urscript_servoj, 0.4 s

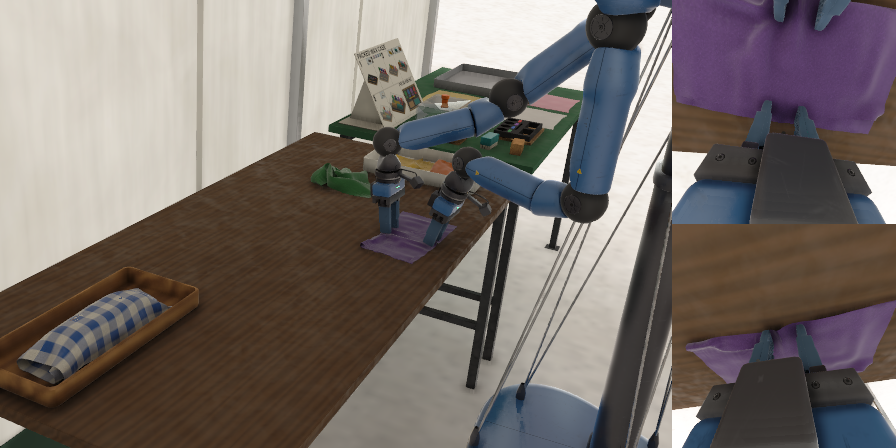R joints -29 42 32 4 -80 35, 540 63 815, -13 1 -99, -11 -99 0, 35. L joints -26 -8 102 -5 -79 20, 418 76 816, 27 -3 -96, -11 -99 0, 35. Torso joints 745. Base. Camera -20 1900 1632, 33 -86 -40, -92 -39 7
servoj([-0.5148, 0.7249, 0.5567, 0.0751, -1.3908, 0.6032]) # right
rq_move(160) # right
servoj([-0.4468, -0.1339, 1.7782, -0.0911, -1.3814, 0.3413]) # left
rq_move(160) # left
set_torso([0.745])
set_base([0.000, 0.000, 0.0000])

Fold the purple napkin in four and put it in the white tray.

servoj([-0.5137, 0.7402, 0.5228, 0.0784, -1.3770, 0.6000]) # right
rq_move(188) # right
servoj([-0.4454, -0.1286, 1.7680, -0.0892, -1.3841, 0.3396]) # left
rq_move(187) # left
set_base([0.000, 0.000, 0.0001])
